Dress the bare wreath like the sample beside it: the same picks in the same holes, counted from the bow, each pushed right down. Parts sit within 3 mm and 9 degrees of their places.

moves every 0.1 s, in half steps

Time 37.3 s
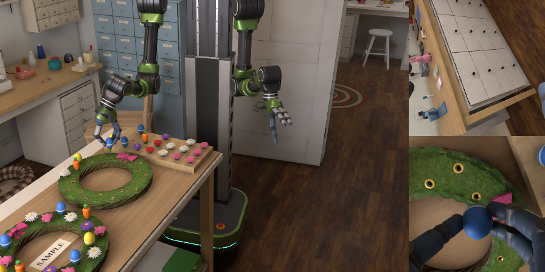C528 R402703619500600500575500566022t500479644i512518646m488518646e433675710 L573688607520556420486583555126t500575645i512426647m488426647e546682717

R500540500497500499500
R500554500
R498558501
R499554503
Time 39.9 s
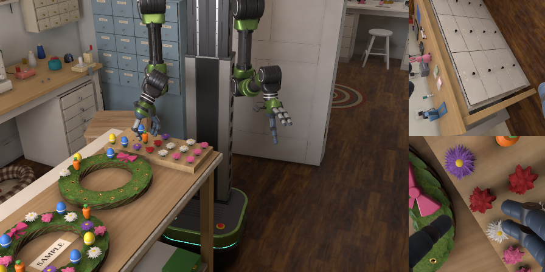C528 R442703633500600500575500566051t500465645i512533646m488533646e443680724 L573688607520556420486583555126t500575645i512426647m488426647e546682717

R648500558
R648502561
R647504559
R641508557
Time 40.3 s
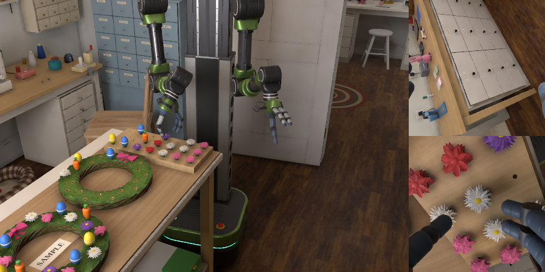C528 R465703641500600500575500566051t500465645i512533646m488533646e447680727 L573688607520556420486583555126t500575645i512426647m488426647e546682716

R624510551
R600512542
R564508528
R534504515
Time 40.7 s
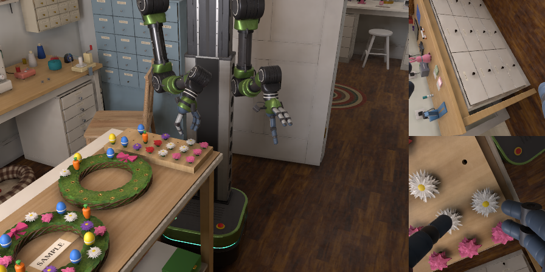C528 R482705647500600500575500566051t500465645i512533646m488533646e451680727 L573688607520556420486583555126t500575645i512426647m488426647e546682716

hold
hold
hold
R499532503t500504500i500496500m500496500
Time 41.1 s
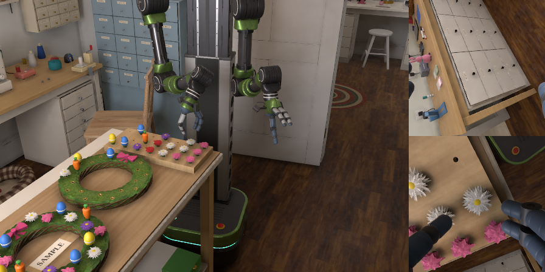C528 R484706648500600500575500566051t500465645i512533646m488533646e452680727 L573688607520556420486583555126t500575645i512426647m488426647e546682716

R499560503500502500500t500505500i500495500m500495500
R498578504t500505500
R498574504t500505500i500495500m500495500
R498552504t500505500i500495500m500495500
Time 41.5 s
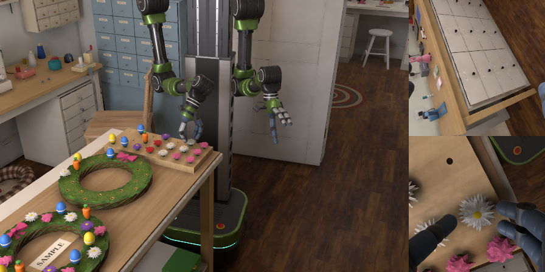C528 R484715648500600501576500566041t500471645i512528646m488528646e450680729 L573688607520556420486583555126t500575645i512426647m488426647e546682716

Rt500505500i500495500m500495500
Rt500505500i500495500m500495500
Rt500505500i500496500m500495500
R498496501t500499500i500499500m500499500
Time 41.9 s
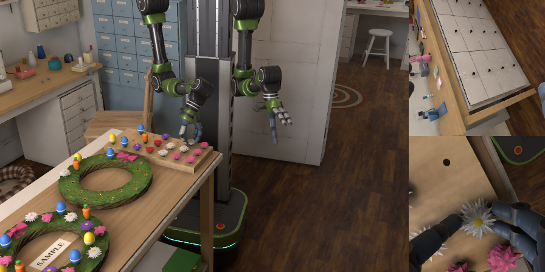C528 R484719648500600500576500565031t500476646i512523647m488523647e450680729 L573688607520556420486583555126t500575645i512426647m488426647e546682716

R498488501t500504498i500497499m500497499
R498474501t500510497i500493498m500494498
R499462503t500514495i500491497m500491497
R499452503t500512496
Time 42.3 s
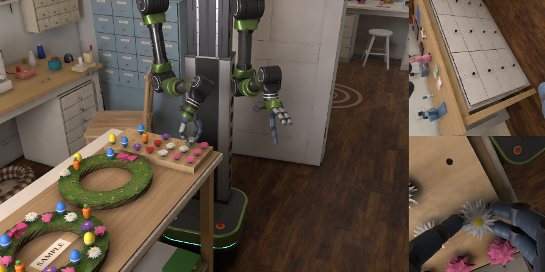C528 R484715648500600500576500565028t500478644i512523646m488523646e450680729 L573688607520556420486583555126t500575645i512426647m488426647e546682716

R497448499t500512496i500490497m500490497
R488446486t500511497
R475448468
R455456441
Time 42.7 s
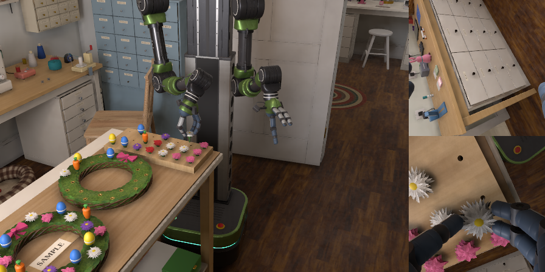C528 R482707645500600500576500565028t500478645i512523646m488523646e451680726 L573688607520556420486583555126t500575645i512426647m488426647e546682716

R439466417
R426480399
R420488392
R418494388
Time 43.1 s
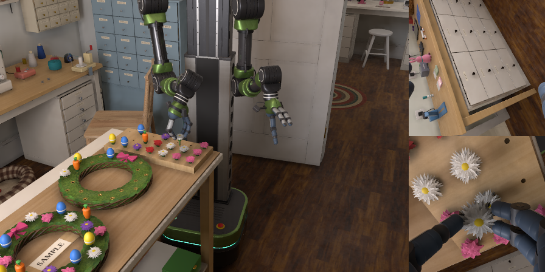C528 R473704632500600501576499565028t500477645i512523646m488523646e452677717 L573688607520556420486583555126t500575645i512426647m488426647e546682716

R417496386
R417498386
R414498386
R415498387
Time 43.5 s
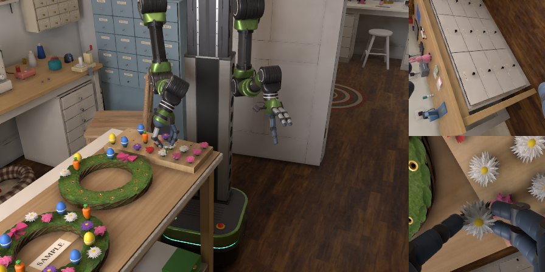C528 R460704615500600501576499565028t500477645i512523646m488523646e451673705 L573688607520556420486583555126t500575645i512426647m488426647e546682717

R415498387
R417500386
R417500386
R418502388
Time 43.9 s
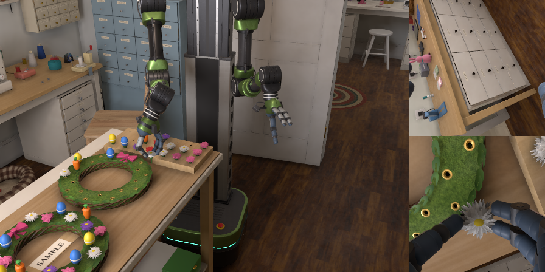C528 R445704595500600501576499565028t500477645i512523646m488523646e448666692 L573688607520556420486583555126t500575645i512426647m488426647e546682717

R420504392
R431506408
R445508428
R465506455
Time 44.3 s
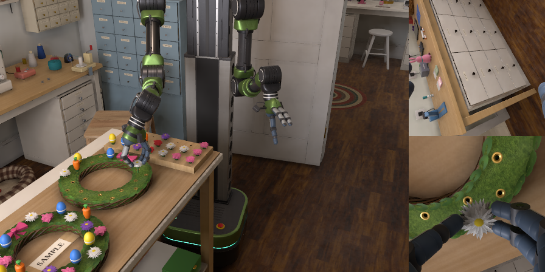C528 R435705582500600501576499565028t500477645i512523646m488523646e444656679 L573688607520556420486583555126t500575645i512426647m488426647e546682717

hold
hold
hold
hold
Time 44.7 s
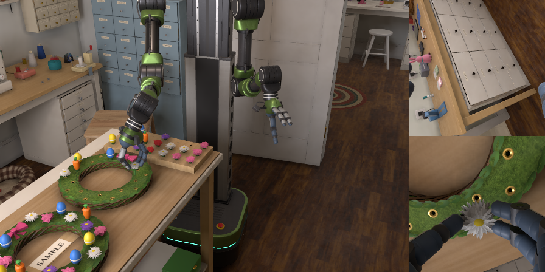C528 R433706579500600500576500565028t500477645i512523646m488523646e443654676 L573688607520556420486583555126t500575645i512426647m488426647e546682717

hold
R498518501
R498536501497498499500
R499552503
R498556504
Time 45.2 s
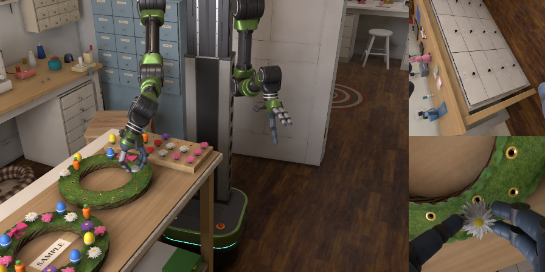C528 R433709578500600500575500566028t500477645i512523646m488523646e443654677 L573688607520556420486583555126t500575645i512426647m488426647e546682717

R498552504
R499544503
R499528503
hold
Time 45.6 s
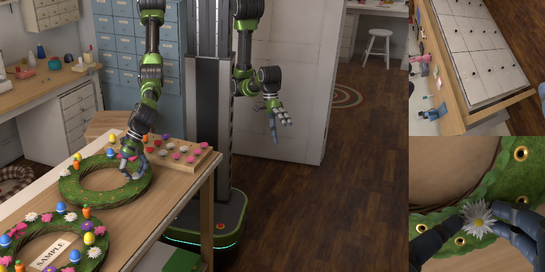C528 R433718578500600500575500566028t500477645i512523646m488523646e443654677 L573688607520556420486583555126t500575645i512426647m488426647e546682717

hold
hold
R499502503
hold
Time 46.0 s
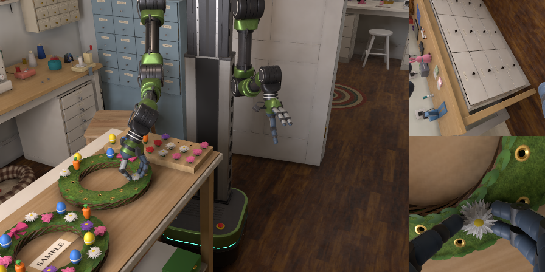C528 R433718578500600499575500566028t500477645i512523646m488523646e443654677 L573688607520556420486583555126t500575645i512426647m488426647e546682717

Rt500508498i500493498m500492498
R499498503503500501500t500503499i500497499m500497499
R499494503t500499500i500501500m500501500
R499482503t500498500i500502500m500502500
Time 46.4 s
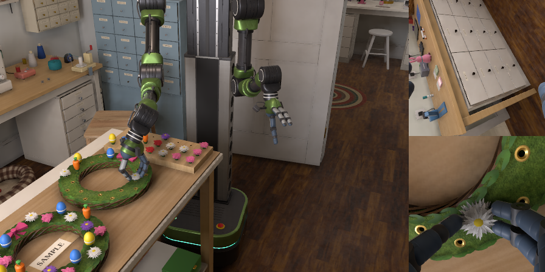C528 R433718578500600500575500566030t500476645i512523646m488523646e443654676 L573688607520556420486583555126t500575645i512426647m488426647e546682717

R499468503t500497500i500503500m500503500
R499452503t500496500i500504500m500504500
R504442507t500491500i500509500m500509500
R516442521
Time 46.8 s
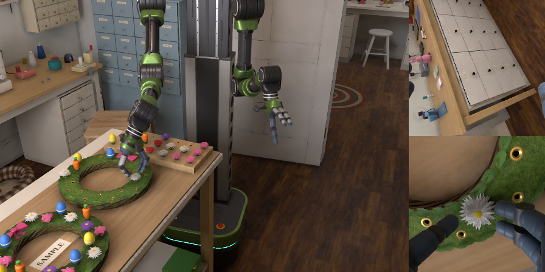C528 R433712578500600500575500566040t500471645i512528646m488528646e443654677 L573688607520556420486583555126t500575645i512426647m488426647e546682717

R536448539
R559460563
R580468583
R594478596t500499501
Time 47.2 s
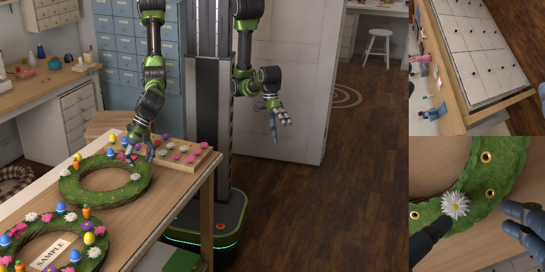C528 R441705586500600500575500566051t500466645i512534646m488534646e446660683 L573688607520556420486583555126t500575645i512426647m488426647e546682717

R601484604
R602492605
R603496607
R603498607
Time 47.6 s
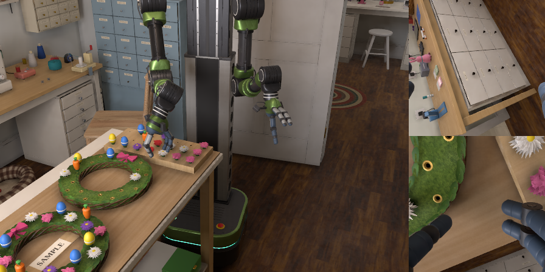C528 R457703601500600500575500566052t500465646i512534646m488534646e451668695 L573688607520556420486583555126t500575645i512426647m488426647e546682717

R603498607
R603498607
R605500606
R603500607
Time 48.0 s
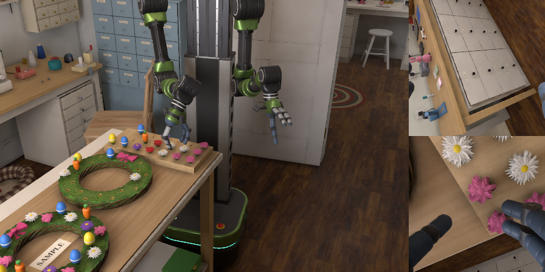C528 R473703617500600500575500566052t500465646i512534646m488534646e456673705 L573688607520556420486583555126t500575645i512426647m488426647e546682717

R603502607
R602504605
R597508601
R585508587
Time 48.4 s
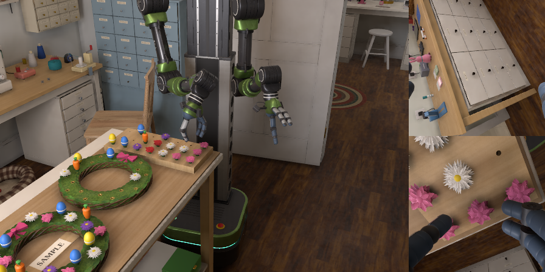C528 R487704631500600500575500566052t500465646i512534646m488534646e459675714 L573688607520556420486583555126t500575645i512426647m488426647e546682717

R567510572
R543506547
hold
hold
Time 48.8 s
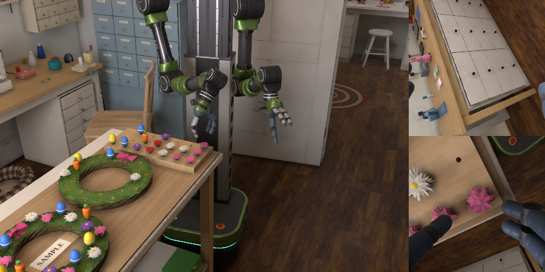C528 R498705641500600500575500566052t500465646i512534646m488534646e461676717 L573688607520556420486583555126t500575645i512426647m488426647e546682716

hold
hold
R499532503t500505500i500496501m500496501
R499562503
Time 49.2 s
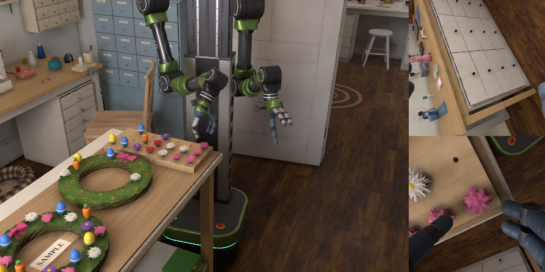C528 R498707641500600500575500566048t500467646i512532647m488532647e461676718 L573688607520556420486583555126t500575645i512426647m488426647e546682716

R499580503t500505499i500496500m500495500
R499574503t500506500i500495500m500494500
R499550503t500505500i500495500m500494500
Rt500505500i500495500m500495500
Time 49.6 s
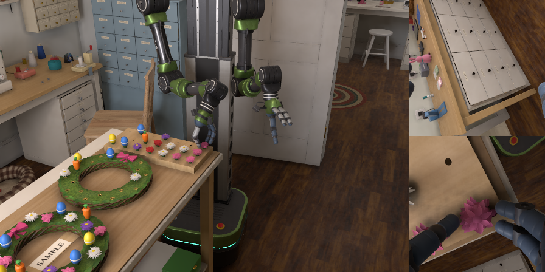C528 R498718641500600501575500566035t500474646i512527647m488526647e459677719 L573688607520556420486583555126t500575645i512426647m488426647e546682716

Rt500505500i500495500m500494500
Rt500505500i500495500m500494500
R498494504t500500499i500495500m500498500
R498488504t500505499i500497499m500497499
